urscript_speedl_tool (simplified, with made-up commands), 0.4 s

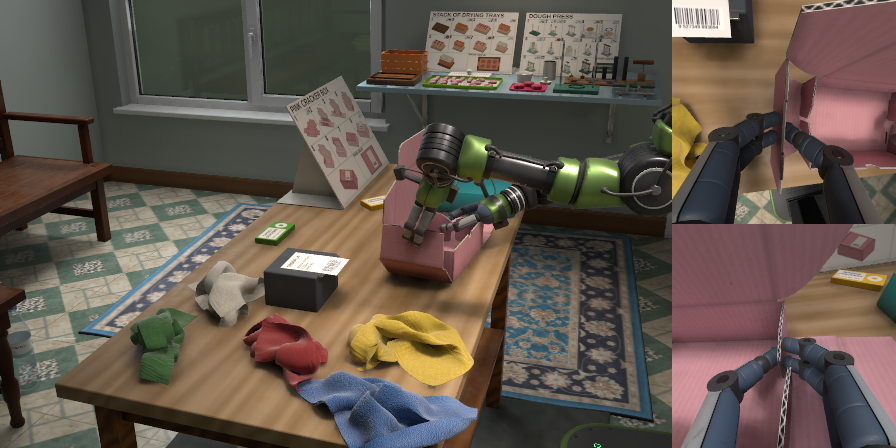R 240 646 1603, -83 46 33, 38 2 92, 0, tips 0 -9 145, 12 5 145, -12 4 145. L 146 568 1363, -26 94 23, 47 -8 88, 0, tips 0 4 145, 12 -12 147, -12 -13 147. Base. Camera 1466, -1 37 93, 100 2 0

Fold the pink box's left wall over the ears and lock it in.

right: speedl(in_tool([0.000, -0.001, 0.000, 0.00, 0.00, 0.00]), a=5)
right: rq_move(255)
right: set_thumb([0.000, 0.000, 0.000])
right: set_index([0.000, 0.000, 0.000])
right: set_middle([0.000, 0.000, 0.000])
left: speedl(in_tool([0.002, 0.099, -0.003, 0.23, 0.00, 0.00]), a=5)
left: rq_move(255)
left: set_thumb([0.000, 0.000, 0.000])
left: set_index([0.000, 0.000, 0.000])
left: set_middle([0.000, 0.000, 0.000])
set_base([0.000, 0.001, 0.005])
